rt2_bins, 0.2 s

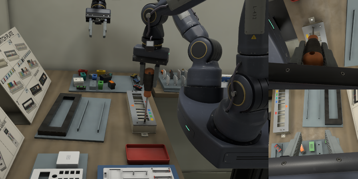R 499 -379 265, 1 67 -75, 100 -1 0, 49. L 320 5 193, 0 0 -100, 94 -33 0, 33. Base. Camera 481 869 529, -12 -91 -38, -99 10 7

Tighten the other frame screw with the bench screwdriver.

0 128 128 128 128 128 128 142 128 128 128 128 129 87 255 128 128 128
